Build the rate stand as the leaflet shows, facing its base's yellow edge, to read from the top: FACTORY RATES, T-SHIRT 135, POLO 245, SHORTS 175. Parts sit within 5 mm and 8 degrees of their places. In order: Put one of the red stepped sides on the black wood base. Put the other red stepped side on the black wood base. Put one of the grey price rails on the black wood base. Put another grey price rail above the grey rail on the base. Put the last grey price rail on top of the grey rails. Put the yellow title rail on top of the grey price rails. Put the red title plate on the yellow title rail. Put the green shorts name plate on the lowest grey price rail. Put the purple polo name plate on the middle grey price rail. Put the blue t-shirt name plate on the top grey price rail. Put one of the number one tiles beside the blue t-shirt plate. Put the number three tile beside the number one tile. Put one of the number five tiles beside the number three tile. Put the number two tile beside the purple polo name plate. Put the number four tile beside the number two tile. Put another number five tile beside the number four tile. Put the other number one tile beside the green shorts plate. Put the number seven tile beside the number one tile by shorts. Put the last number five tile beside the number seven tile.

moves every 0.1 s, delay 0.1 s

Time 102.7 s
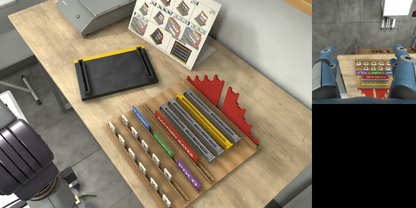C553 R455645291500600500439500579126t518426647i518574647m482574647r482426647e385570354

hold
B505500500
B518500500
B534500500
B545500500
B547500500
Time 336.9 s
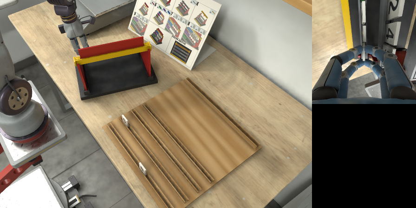C553 R426696468508600495529493405001t519492646i518508646m482505646r482494645e390567412

R504505501498500506500
R502503501
hold
hold
Rt500508497i501488495m500489495r500511495
Rt500503499i500496499m500496499r500504499
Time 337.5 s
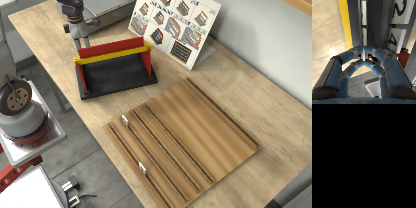C553 R427698468502600493529493405001t519491646i518508646m482505646r482494646e392568414

Rt500499500i500501500m500501500r500499500
hold
Rr500499499
Rt500499500i500501500m500501500
Rt500497500i500503500m500503500r500497500
Rt500496500i500504500
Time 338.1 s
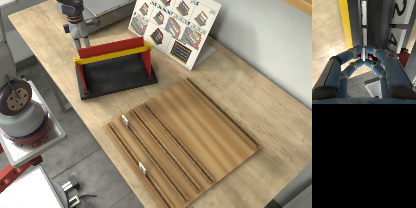C553 R427698468503600493529493405006t519489646i518511647m482507646r482492645e392568414

Rt500498500i500503500m500504500r500496501
Rm500504500
R500499500m500504501r500497501
R500492500
R500483500t500498500i500501500m500503500r500497500
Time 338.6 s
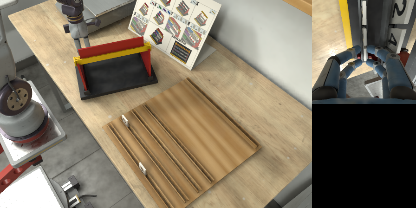C553 R427696468502600493529493405012t519487646i518514647m482513647r482487647e392568414

R500473502t500495500i500505500m500506500r500494500
R501467505t500492500i500508500m500509500r500491500
R501461512501500500500t500490500i500511500m500511500r500489500
R500459520502500501500t500489500i500511500m500511500r500489500
R500460526503500502500t500489500i500512500m500512500r500488500
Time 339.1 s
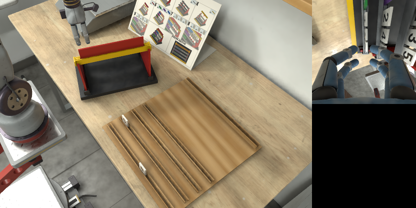C553 R427678473502600495529495405034t519475646i518525647m482525647r482475647e387566406

R501464529504500502500t500489500i500512500m500512500r500488500
R501473526504500501500t500491500i500510500m500510500r500490500
R500482519502500501500
R500491510501500501500
hold
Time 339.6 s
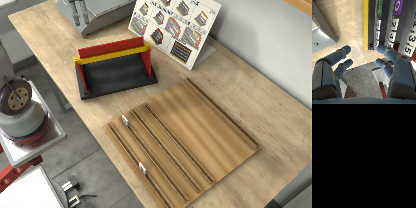C553 R427665485500600500530500404059t519463646i518537647m482537647r482463647e387566407

hold
hold
R500500500
hold
hold
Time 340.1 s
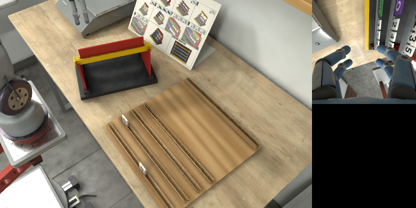C553 R427665485500600500529500404060t519462646i518538647m482538647r482462647e387566407

hold
hold
hold
hold
hold
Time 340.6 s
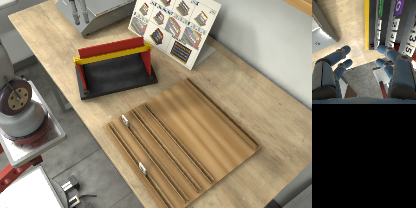C553 R427665485500600500529500404060t519462646i518538647m482538647r482462647e387566407

done
